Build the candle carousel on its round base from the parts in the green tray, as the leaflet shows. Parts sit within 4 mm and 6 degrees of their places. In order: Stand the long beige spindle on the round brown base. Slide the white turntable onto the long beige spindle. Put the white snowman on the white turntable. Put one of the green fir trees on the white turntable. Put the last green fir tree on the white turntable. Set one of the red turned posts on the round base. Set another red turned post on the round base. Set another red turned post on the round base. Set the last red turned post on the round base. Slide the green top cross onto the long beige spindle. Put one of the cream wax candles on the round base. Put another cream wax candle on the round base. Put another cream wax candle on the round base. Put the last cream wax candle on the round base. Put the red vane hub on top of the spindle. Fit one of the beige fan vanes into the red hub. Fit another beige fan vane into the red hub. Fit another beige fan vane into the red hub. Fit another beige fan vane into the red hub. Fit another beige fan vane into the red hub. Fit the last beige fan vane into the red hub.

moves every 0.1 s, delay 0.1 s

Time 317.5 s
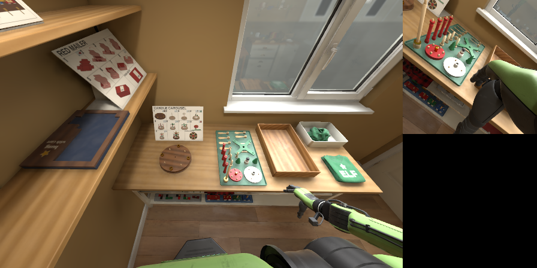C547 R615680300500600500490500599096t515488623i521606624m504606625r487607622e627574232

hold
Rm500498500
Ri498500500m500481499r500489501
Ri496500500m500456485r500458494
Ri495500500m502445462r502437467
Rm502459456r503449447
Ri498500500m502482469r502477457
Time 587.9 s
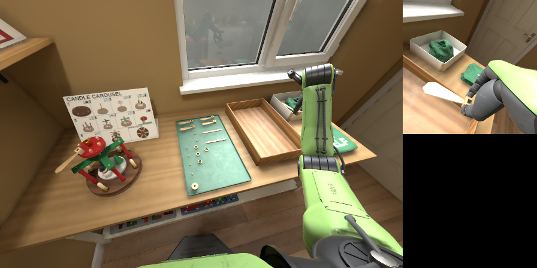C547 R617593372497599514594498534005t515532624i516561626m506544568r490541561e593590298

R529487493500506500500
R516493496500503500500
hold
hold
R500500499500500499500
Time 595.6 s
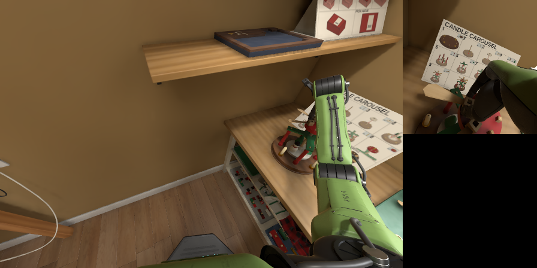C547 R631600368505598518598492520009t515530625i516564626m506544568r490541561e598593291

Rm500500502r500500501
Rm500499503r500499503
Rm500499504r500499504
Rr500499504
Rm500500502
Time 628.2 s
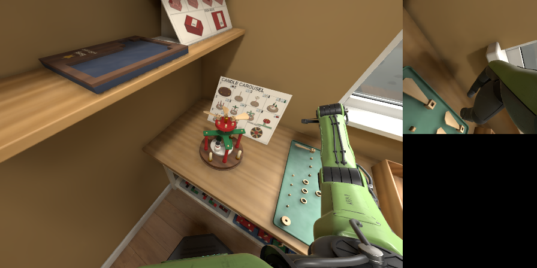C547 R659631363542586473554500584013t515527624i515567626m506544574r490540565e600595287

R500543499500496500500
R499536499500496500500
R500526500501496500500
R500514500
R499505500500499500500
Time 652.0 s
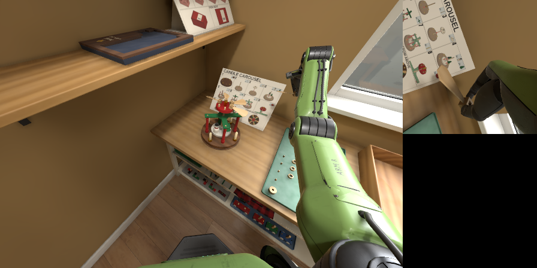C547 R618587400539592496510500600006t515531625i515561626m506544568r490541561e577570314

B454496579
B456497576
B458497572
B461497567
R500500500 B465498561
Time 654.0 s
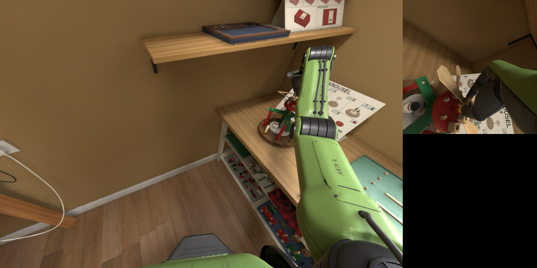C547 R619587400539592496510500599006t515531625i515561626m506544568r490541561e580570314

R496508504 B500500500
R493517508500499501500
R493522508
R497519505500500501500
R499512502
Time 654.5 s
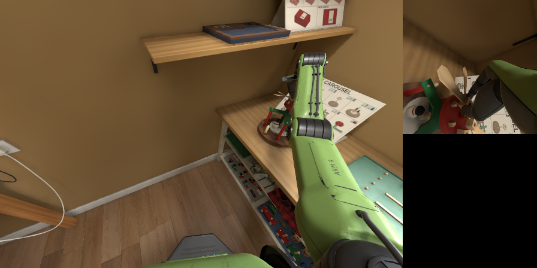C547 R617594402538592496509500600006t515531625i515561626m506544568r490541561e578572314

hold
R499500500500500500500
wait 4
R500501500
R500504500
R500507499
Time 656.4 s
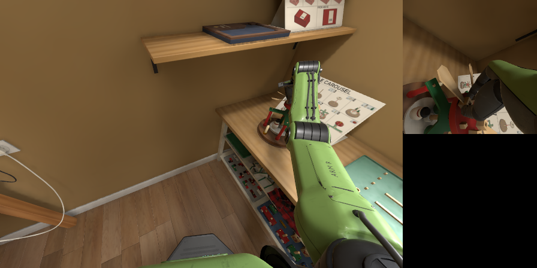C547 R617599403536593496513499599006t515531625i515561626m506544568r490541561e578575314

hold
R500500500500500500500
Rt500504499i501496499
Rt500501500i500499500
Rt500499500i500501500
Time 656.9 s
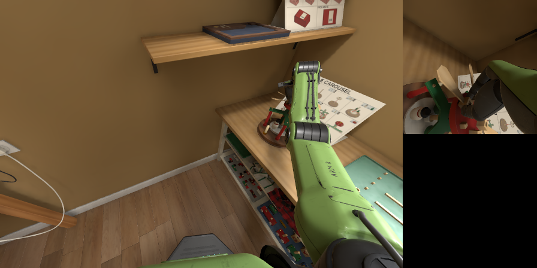C547 R617599403536593496513499599006t515531625i516561626m506544568r490541561e578575314

Rt500498500i499502500
Rt500497500i499503500
Rt500496500i499505500
Rm500500502r500500502
Rt500499499i500503499r500499504
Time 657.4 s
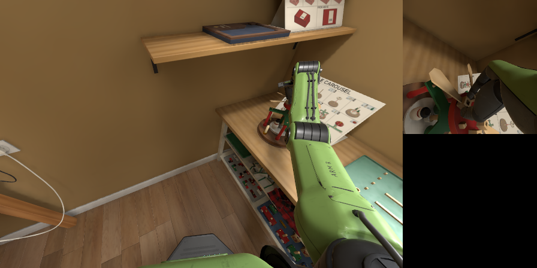C547 R617599403536593496513499599012t515527625i515565626m506544568r490541561e578575314

Rm500501503
Rm500500502r500500503
R500498499m500500502
R506493496500501500500m500500502
R514488490500504500500i500499500m500500502
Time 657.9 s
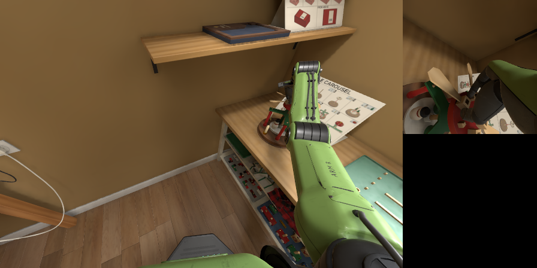C547 R617599403536593496513499599013t515527624i515567625m506544572r490540566e579574314

R527490482500508500500
R538496474500512500500m500500502
R544499471500513500500
R544502471500513500500
R535509476500512500500
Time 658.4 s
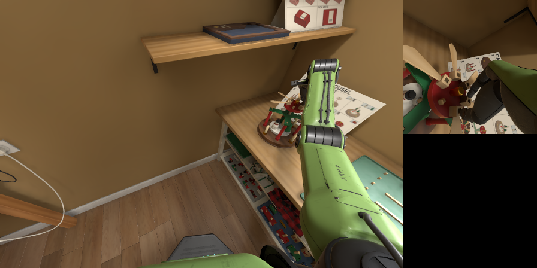C547 R634595391535593490531499595013t515527624i515566625m507544574r490541566e588575308

R523515481500510500500
R503514483499508500500
R486508482499507500500
R474504482500505499500
R470501484500503500500
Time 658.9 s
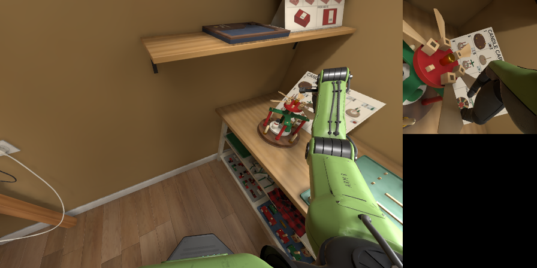C547 R638601381533593484546499589013t515527624i515566625m507544575r490541566e592585302

R468500489500500500500
R468500494500498501500
R471501499499496501500
R474500502499495501500
R479499503500495500500
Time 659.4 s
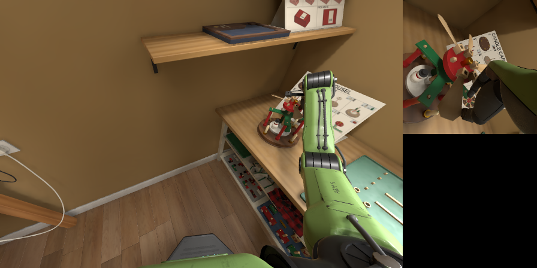C547 R623601377533593485544499590013t515527624i515566625m507544575r490541566e589593300

R484499504500495500500
R487500504500496500500
R489500504500497500500
R491500504500497500500
R492499504500497500500
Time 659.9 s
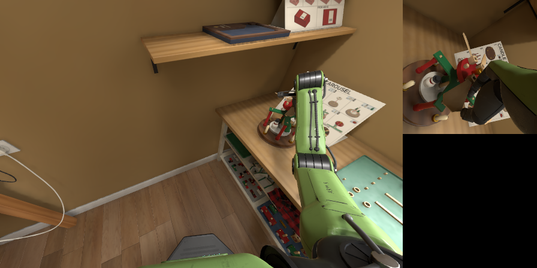C547 R615601379534593488537499593013t515527624i515566625m507544575r490541566e586594301

R497497502500499500500
R502495499500501500500
R504496498
hold
hold
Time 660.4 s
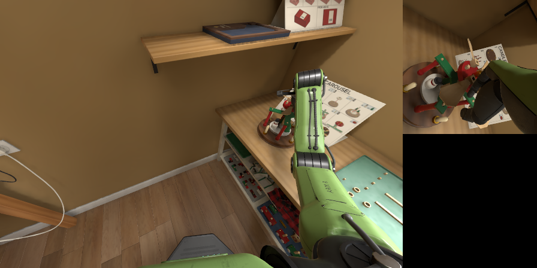C547 R615600379534593488536499593013t515527624i515566625m507544575r490541566e586594301

hold
R506489500500502501500
R514480501501504502500
R525481502502509504500
R533488502503513507500
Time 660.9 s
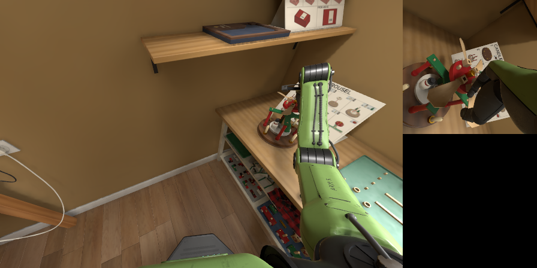C547 R620594380531594487542499591013t515527624i515566625m507544575r490541566e588588303

R535491502503514507500
R529493502503511506500
R517496501
R506498500500502501500
hold
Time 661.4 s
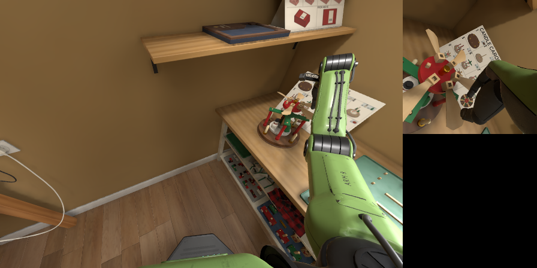C547 R632591381520597486556500583013t515527624i515566625m507544575r490541566e591579306

hold
hold
B495500494
B487500484
B477501471
R502498496 B468501458
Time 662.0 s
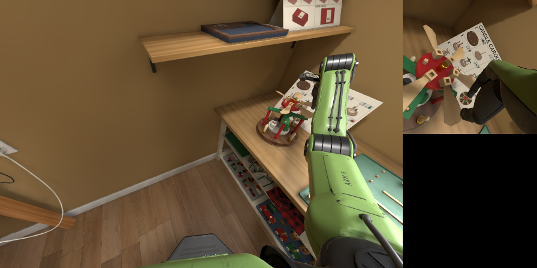C548 R632592380520597486556501583013t515527624i515566625m507544575r490541566e592579302

R502498496 B458502448
B451503440
R500498498 B445503432
B441504427
R500499499 B436505422
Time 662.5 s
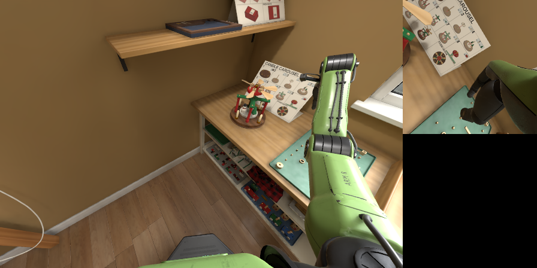C547 R632592380520597486556501583013t515527624i515566625m507544575r490541566e594579299

B435505420
B433505420
B434505421
B436505423
B441504428
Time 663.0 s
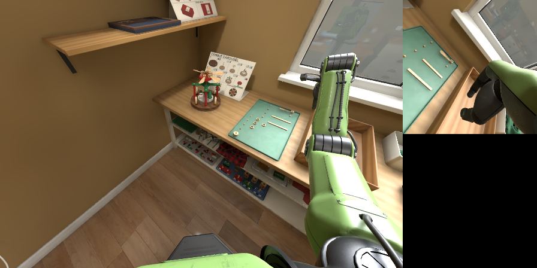C547 R632591380520597486556501583013t515527624i515566625m507544575r490541566e594579299

B446504436
B452503443
R498500501 B460503452
R498500501 B469502463
R498501502 B478501475
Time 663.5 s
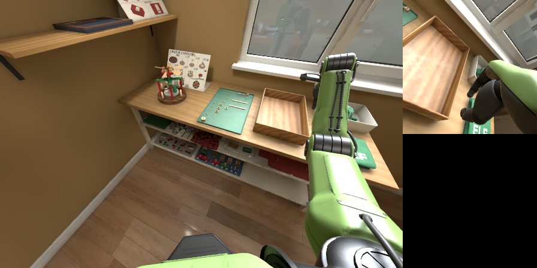C547 R632591381520597486556500583013t515527624i515566625m507544575r490541566e592579304

B487501488
R497502503 B497501495
R498501502 B507501500
B515501501
B523501501
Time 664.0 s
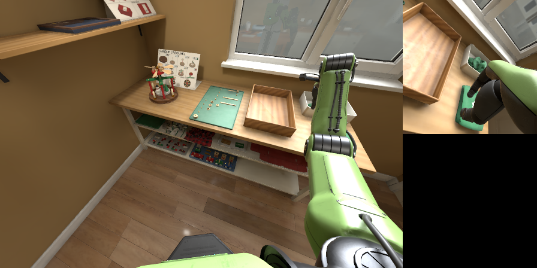C547 R632591381520597486556500583013t515527624i515566625m507544575r490541566e590579307

B531501501
B539501501
B545501503
B552501505
B557500506
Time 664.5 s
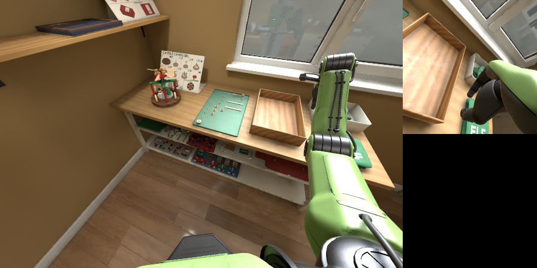C547 R632591381520597486556500583013t515527624i515566625m507544575r490541566e590579309

B563500507
B566500509
B570501511
B571501512
B573501512
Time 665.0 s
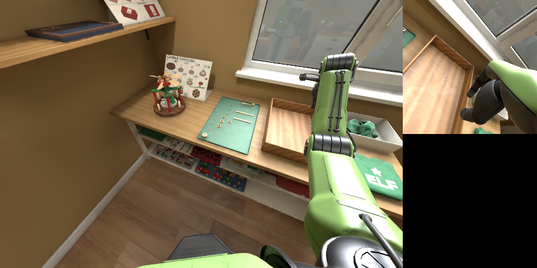C547 R632591381520597486556500583013t515527624i515566625m507544575r490541566e590579310

B573500510
B573500511
B572500512
B569500513
B566500512
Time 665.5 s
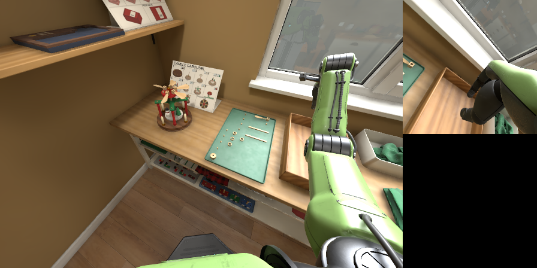C547 R632591381520597486556501583013t515527624i515566625m507544575r490541566e590579309

B561500512
B556500511
B550500510
B544500509
B537500508
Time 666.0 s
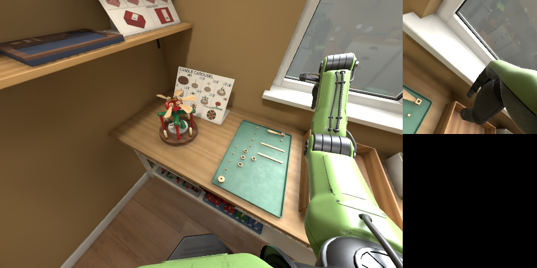C547 R632591381520597486556501583013t515527624i515566625m507544575r490541566e590579307

B529500506
B521500504
B513500503
hold
hold
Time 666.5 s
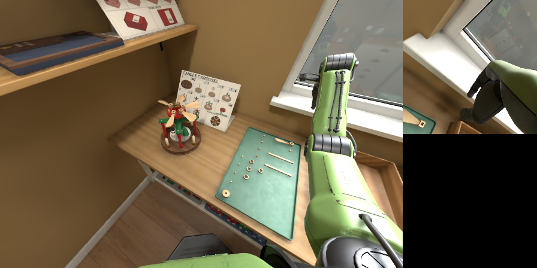C547 R632591380520597486556501583013t515527624i515566625m507544575r490541566e591579305

hold
hold
hold
hold
hold
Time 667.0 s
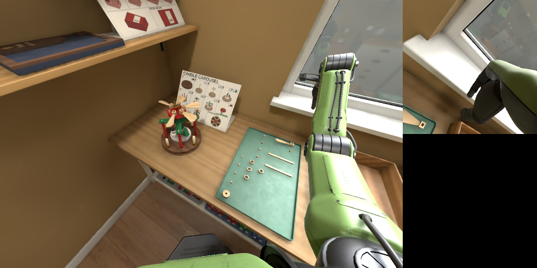C547 R632591381520597486556501583013t515527624i515566625m507544575r490541566e591579305

hold
B495500500
B483500500
B472500500
B470500501
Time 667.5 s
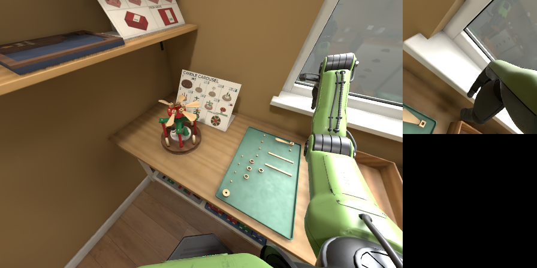C548 R632592380520597486556501583013t515527624i515566625m507544575r490541566e591579302

B480500501
hold
hold
hold
hold
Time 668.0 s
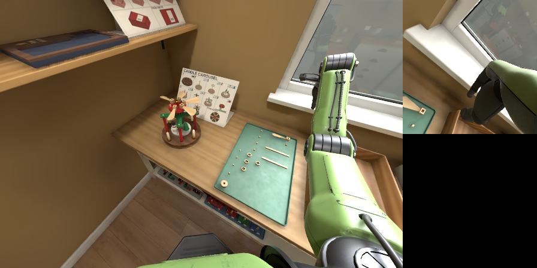C548 R632592380520597486556501583013t515527624i515566625m507544575r490541566e591579304

hold
hold
hold
hold
hold
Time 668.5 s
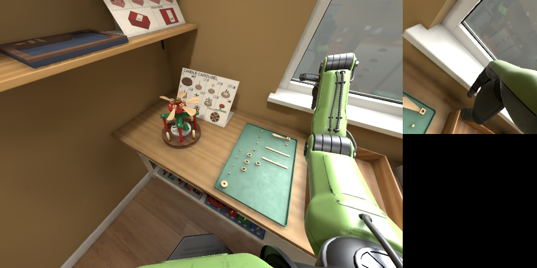C547 R632591381520597486556501583013t515527624i515566625m507544575r490541566e591579305

R500501499
R500513501500501500500
R501527503500502500500
R501540504500503500500
R501547504
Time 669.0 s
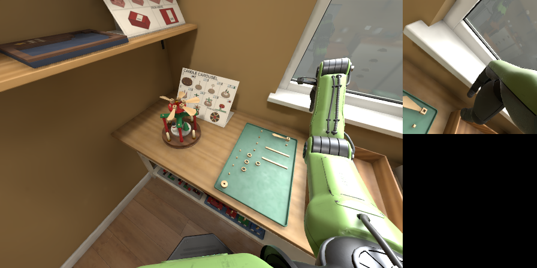C547 R632599381520597486557500582013t515527624i515566625m507544575r490541566e590583304

R501551504
R501552504
R501553504
R501552504501498500500
R501551504501497500500
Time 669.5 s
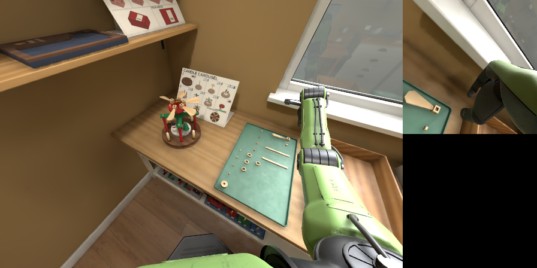C547 R633626383519597485558501581013t515527624i515566625m507544575r490541566e588592301

R500549503500496500500
R500540501500496500500
R500529500
R500516500501498500500
hold
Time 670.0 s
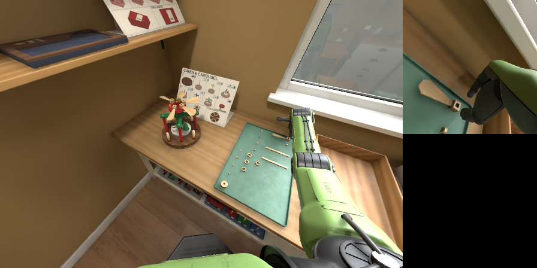C547 R633647384520597486554501584013t515527624i515566625m507544575r490541566e586595301

hold
R499499500500500500500
hold
hold
R501507501500498500500
R501515501500497499500
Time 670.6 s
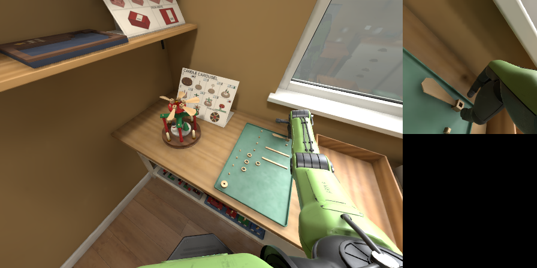C547 R633648384521597487552500585013t515527624i515566625m507544575r490541566e585594301

R501518501500497500500
R501516501500498500500
R500509501
hold
R500500500500500500500
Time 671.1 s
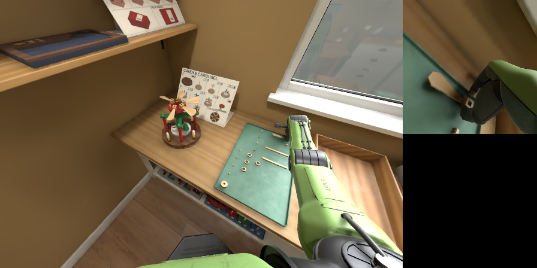C547 R634655385521597488549500587013t515527624i515566625m507544575r490541566e584593303

Rt500503500i500497500
R500500500t500504500i500496500
Ri500496500
Rt500504500i500496500
Ri500496500
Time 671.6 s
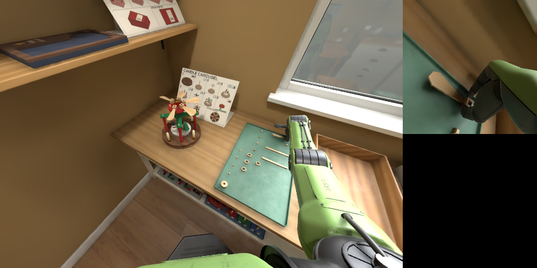C547 R634655385521597488549500587008t515530624i515562625m506544575r490541566e584593303

Rt500499500i500496500
Rt501503499i501497499m500500499r500500499
Rt501504499m500500497r500500497
Rt501507499i501496499
Rt500506499i500496499m500500497r500500497
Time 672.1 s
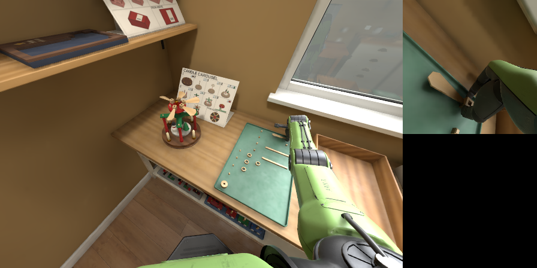C547 R634655385521597488549500587006t515531624i516561625m507544572r490541563e584593303

Rt500505499m500500497
Rm500500497r499501498
hold
R500499500
R500493500500501500500
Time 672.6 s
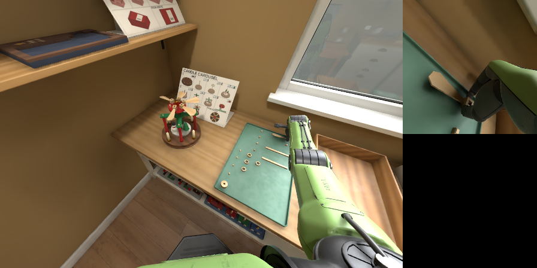C547 R634655385521597488549500587006t515532624i515561625m507544569r490542561e584593303

R499486500500502500500
R496476500500503500500
R491467499500503500500
R484460499501503500500
R477458498
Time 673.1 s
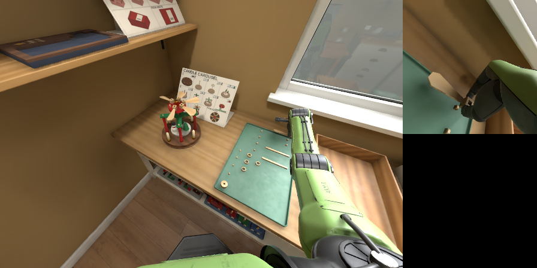C547 R630641385521597487554500584006t515532624i515561625m507544569r490542561e586596299

R474456499500500500500
R473456499500498500500
R473455499500497500500
R473455498499496501500
R473455499499495501500
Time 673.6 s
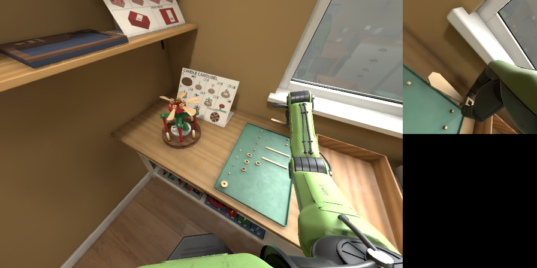C547 R616618384521597489551499586006t515532624i515561625m507544569r490542561e584597300

R473456499500494501500
R473455499500494500500
R473455498500493500500
R474456499500492500500
R475459499500492500500
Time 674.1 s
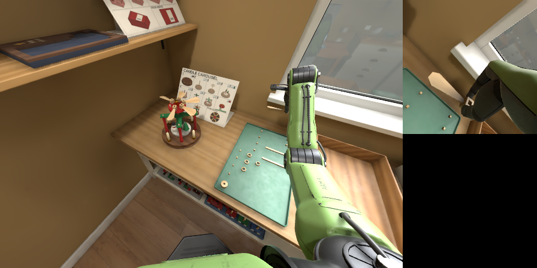C547 R602595383522597492540499592006t515532624i515561625m507544569r490542561e580591306

R479466499500493500500
R484475499499495500500
R491486499499497501500
hold
R500500501500500500500
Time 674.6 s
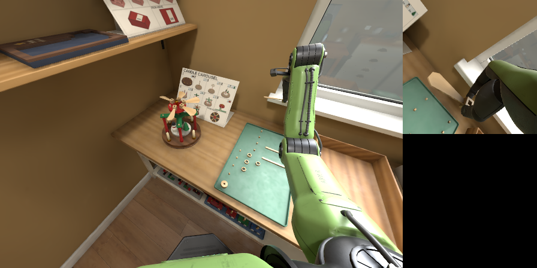C547 R596583382522597493532499595006t515532624i515561625m507544569r490542561e577587310

hold
R500500500
B500500506
B499500517
B498500530
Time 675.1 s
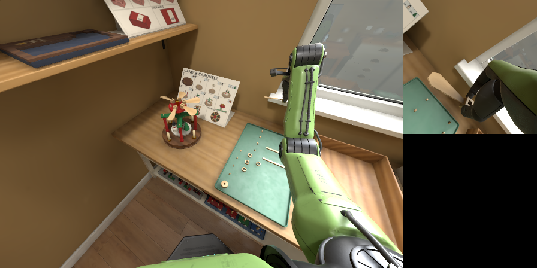C547 R596584382522597493532499595006t515532624i515561625m507544569r490542561e576587310

R498500501 B497500541
B497500552
B496500561
R499500500 B495500569
B495500574
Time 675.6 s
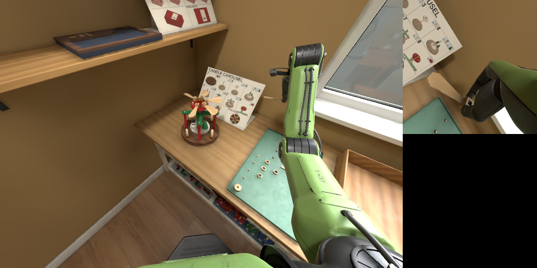C547 R595584383522597493532499595006t515532624i515561625m507544569r490542561e576587310

B495500578
B495500580
R499500501 B495500581
R499499500500499500500 B495500580
B495500575
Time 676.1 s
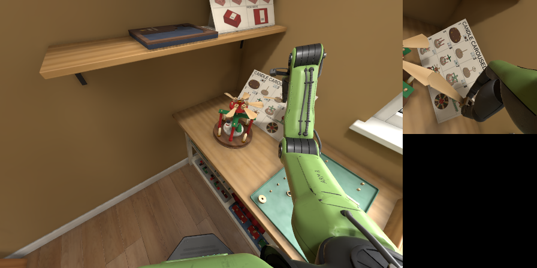C547 R595584383522597493532499595006t515532624i515561625m507544569r490542561e576587310

B495500569
B495500562
B496500554
R501500500 B497500543
R501500500 B498500531
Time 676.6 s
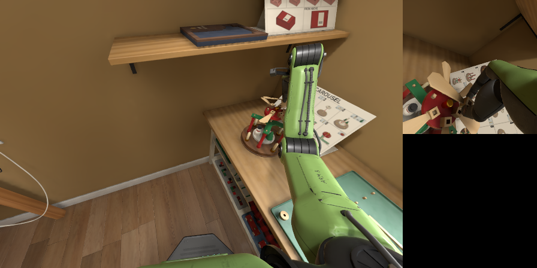C547 R595584383523597493532499595006t515532624i515561625m507544569r490542561e577587310

B499500519
R501500499
R501500499500501500500
hold
hold
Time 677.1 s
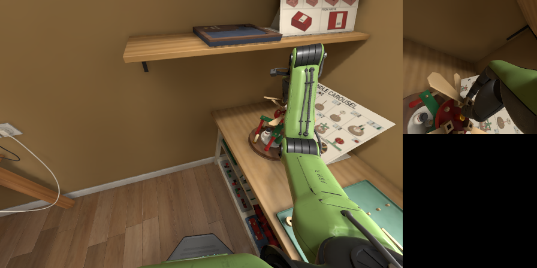C547 R596584382523597493532499595006t515532624i515561625m507544569r490542561e577587310

hold
hold
B496500500
B486500500
B478500501
